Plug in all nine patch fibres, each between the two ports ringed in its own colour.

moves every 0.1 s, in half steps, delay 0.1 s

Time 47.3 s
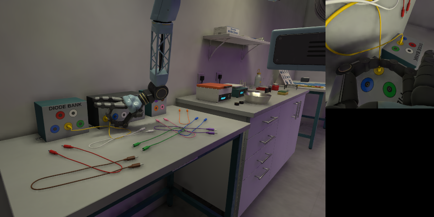C513 R440568474418552478458418461000t500486657i530619662m500509659r470619661e512426446

R524484506t500494499i500505496m500507500
R533478501t500497499
R542472490e508466493
R555468475502502499500
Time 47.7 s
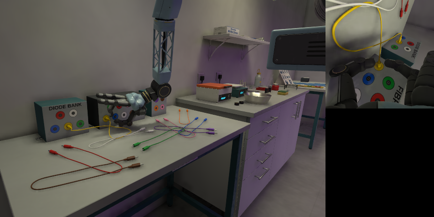C513 R444566475418552477459418461022t500476658i530624658m500522660r470625657e514423447

R566474460505510496500i500502498
R571482456508520491500
R571492456511532482500e499434448
R565498462514542477500e491436426
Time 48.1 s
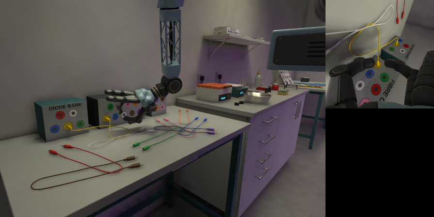C513 R456561469418554483455420461023t500475658i530623659m500522660r470625657e515412442

R554502468516546473500t500501500i500503497e481444405
R545504476515548471500e475454386
R536506487513550470500
R530508492509550468500
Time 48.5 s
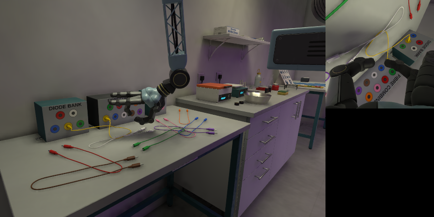C513 R470560462429569516430434473022t500476658i530623659m500522660r470625657e512400424

R524508497508550466500
R517510504505550466500
R511510506502552466500
R506512510501552467500
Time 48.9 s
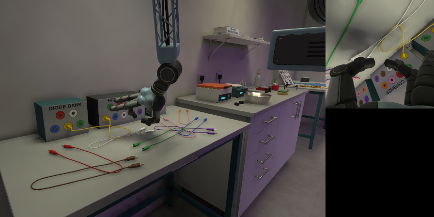C513 R476563462456581539412453498022t500476658i530622659m500522660r470625657e508396401

R499512514496548469500
R495512515495546470500
R492514521493546471500
R489520523492544473500
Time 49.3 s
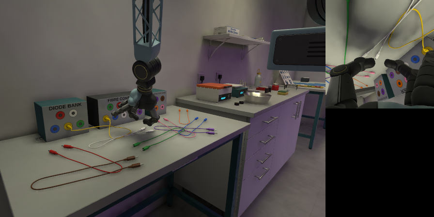C513 R479565466490588546409474531022t500476658i530622659m500522660r470625657e503403381

R486526526490542474500
R487532525493528483500
R490532516495514491500
R497526508
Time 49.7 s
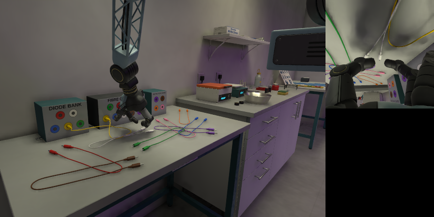C513 R477571470518590539418492556022t500476658i530622659m500522660r470625657e497419376

R497518503
R500510500
hold
hold
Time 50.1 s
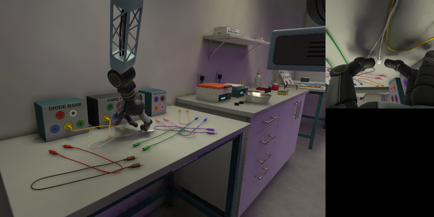C513 R476575471520590538419493558022t500476658i530622659m500522660r470625657e496423378

hold
R502506506500502500500
R505512512
R505516512
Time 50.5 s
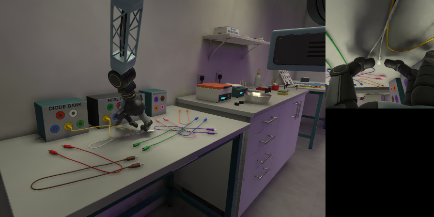C513 R477576472520590538419493559022t500476658i530622659m500522660r470625657e496424378

R501514504
R500510500501500502500
R500506500
R500504500
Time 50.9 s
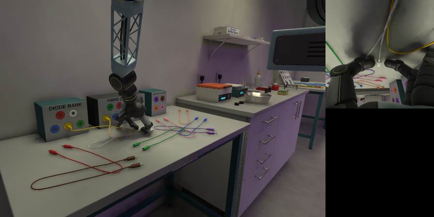C513 R477578473520590538419493559022t500476657i530622659m500522660r470625657e495426380

R500504500
Rt500499501
R501502502
hold
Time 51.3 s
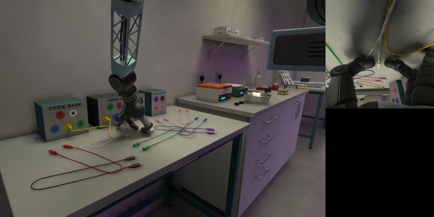C513 R477579473520590538419493559022t500476658i530622659m500522660r470625657e495427379

hold
hold
R497500497
R496498493
R495496491t500499501
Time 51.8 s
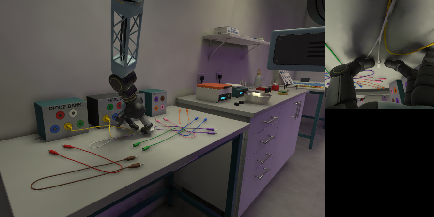C513 R477579473520590538419493559022t500476658i530622659m500522660r470625657e495427379

R496498493
R496500495
R499500498t500500499
hold
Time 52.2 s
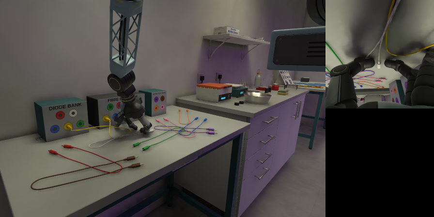C513 R476578471520590538419493559023t500476658i530622659m500522660r470625657e495427378

hold
hold
hold
R500504500
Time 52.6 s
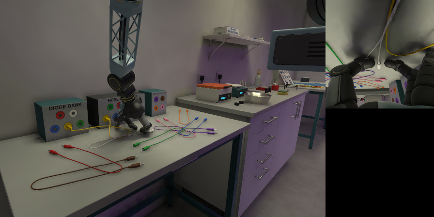C513 R476578471520590538419493559022t500476658i530622659m500522660r470625657e495427378

R500508500
R500508500
R500500500t500500501i500502498
Ri500503497
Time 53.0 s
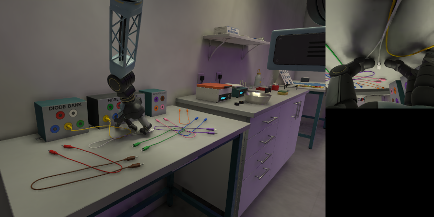C513 R476579471520590538419493559022t500476657i530623659m500522660r470625657e495427378

hold
Rt500500501
Ri500504496
hold
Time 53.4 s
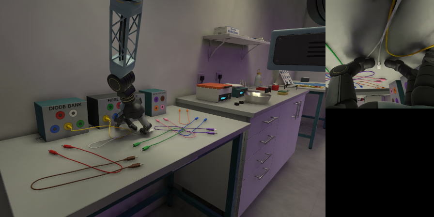C513 R476579471520590538419493559022t500476658i530622659m500522660r470625657e495427378

hold
hold
Rt500499501
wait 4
R504500505499500498500t500500501i500502498
R505500509t500504500m500496500
Rt500505500m500495500
R503502503
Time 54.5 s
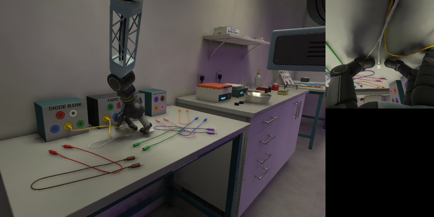C513 R476578472520590538419494559021t500477658i530622659m500521660r470625657e495427379

Rt500504500m500495500
Rt500503500m500495500
Rt500503500m500495500
Rt500504500m500495500
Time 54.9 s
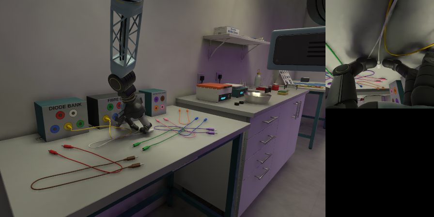C513 R476579472520590538419493559010t500481658i530622659m500515660r470625657e495427379

Rt500504500m500495500
Rt500504500m500495500
Rt500504500m500495500
Rt500504500m500495500
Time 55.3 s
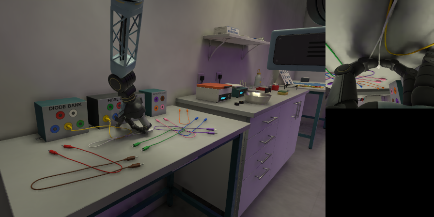C513 R476579472520590538419493559001t500485658i530622659m500510660r470625657e495427379

Rt500505497m500492496r500499501
Rt500513491i500499501m500479486r500496504
Rt500521485i500495504m500468474r500492507
Rt500522483i500492507m500466471r500491507
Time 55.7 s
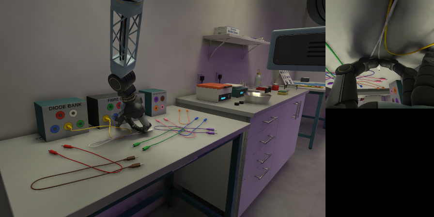C513 R476578472520590538419493559000t500486659i530622659m500509661r470625657e495427379

R500500500i500490507r500492507
Rt500523483i500492506m500466472r500492506
Rt500521486i500492506m500470477r500492505
R503498500i500492506r500492505
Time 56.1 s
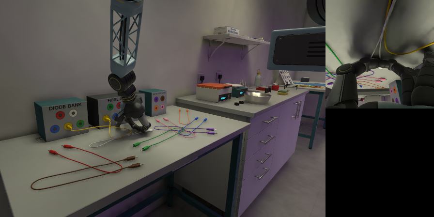C513 R476578472520590538419493559000t500489657i530619662m500505658r470615665e495426379

R504484499r500493505
R506468498499498498500i500492506m500470476r500492505
R507454496501490504500i500492505r500494503
R510452499505482509500i500492505r500499500
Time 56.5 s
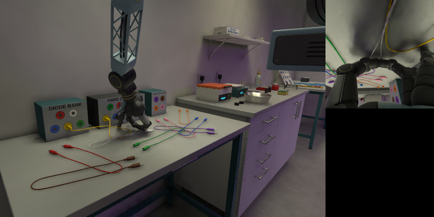C513 R477575472519591538419493558000t500489657i530612667m500505658r470606672e496423379

R510456502509470516500i500493504r500499500
R510464505511460522500i500493504r500497501
R508470509510454526500i500494503r500495502
R505476512508454527500t500518486i500493504m500472478r500493503
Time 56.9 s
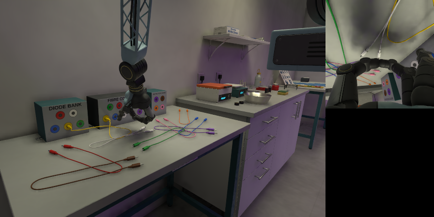C513 R478566472501589545410481540000t500489657i530603672m500505658r470601673e501408381

R500480516505454527500t500515489i500491504m500477483r500491504e535444610
R496486517504452529500t500511492i500491504m500482487r500491504e531468608
R493490517500452530500t500507494i500491504m500487491r500491504e526488608
R493492522497452530500t500503496i500491504m500493495r500491503e518506599
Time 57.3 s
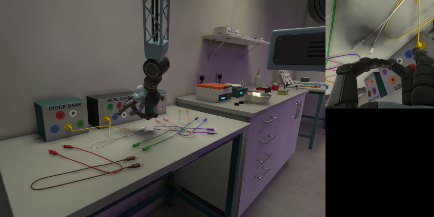C513 R477562475469584545408462507000t500489657i530594677m500505658r470592677e507396401

R493496525492452531500t500500498i500491503m500499499r500491503e510522590
R491500526491452529500t500498500i500499500m500503501r500499500e503544585
R490502528490452531500t500498500i500510495m500503501r500512495e503554588
R488506532487450530500i500517492r500519492e513560609
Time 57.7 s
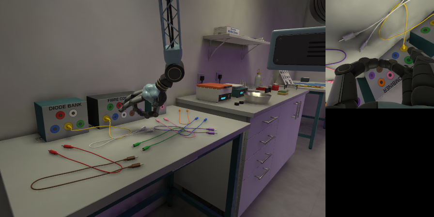C513 R475560479440575526420444479000t500486657i530585681m500506658r470583681e510400418

R487510533484448527500t500501499i500518491m500498499r500520491e526564624
R483512539483450526500t500510494i500514493m500485490r500515493e531566620
R481514538483454523500t500518488i500506497m500474480r500506497
R479518537485468516500t500519487i500496502m500474478r500496502
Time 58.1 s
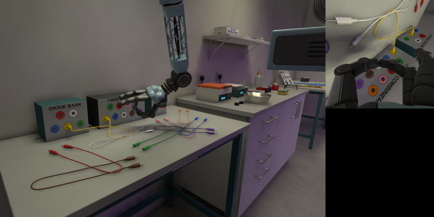C513 R471560483424564499441429462000t500485657i530602673m500507658r470602673e513412440

R480520531491482508500t500514491i500492505m500479485r500492505
R483516523t500509494i500491504m500484489r500492505
R486512515500498503500t500505496i500491504m500490493r500491504
Rt500501498i500491504m500495497r500491504
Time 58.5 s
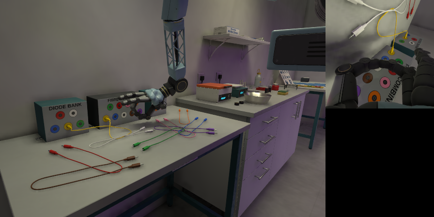C513 R467564490420556478456421458000t500489655i530599674m500505656r470600674e516423451

R498502504500500500500t500498500i500491504m500501500r500491504
Rt500495502i500491503m500506503r500494502
R500500500t500496501i500503498r500503498
Rt500497501i500511495m500504502r500510495
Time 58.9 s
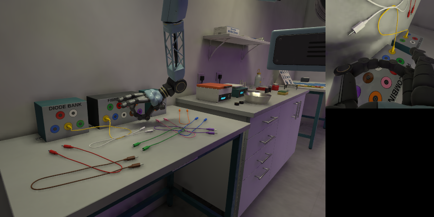C513 R466565491420556478457420458000t500486655i530590678m500506657r470591679e517424452

Rt500498501i500517493m500504501r500515493
Rt500494501i500518491m500509501r500517491
Rt500490501i500521487m500514501r500516490
Ri500519487r500516489
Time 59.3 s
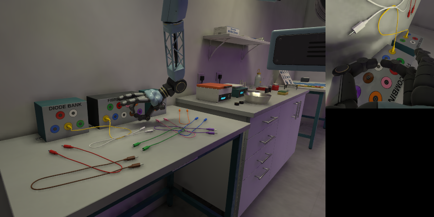C513 R466565491420556478457420458007t500482657i530603672m500513659r470603672e516424452

Rt500494501i500515489r500515488
Ri500509492m500502500r500512491
Rt500500501i500505496
Rm500499500
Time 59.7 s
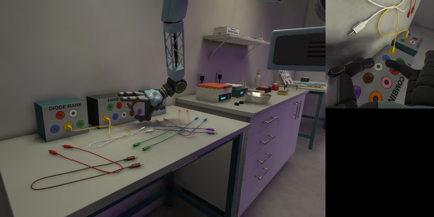C513 R466565491420556478457420458027t500474657i530622659m500524660r470621660e516424452

Rt500501500
Rt500501500m500499500
R508492491m500499500
R521482479t500501500m500499500
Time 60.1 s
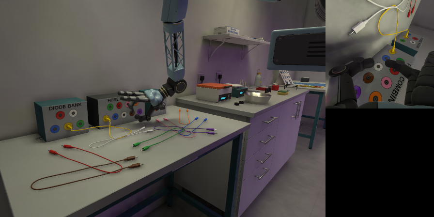C513 R466565491420556478456420458026t500474658i530625657m500524660r470625657e516424452

R532452467503504497500t500501500m500499500
R537420460508508493500
R534408457512516487500e504382419
R531416462515522481500e501380395
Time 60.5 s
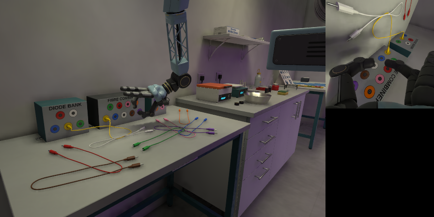C513 R471556485420558482454422457024t500475658i530625657m500522660r470625657e517412446

R523432466517528474500
R519452473519532470500
R516468476521534466500e506418377
R510496481521536463500e499446384
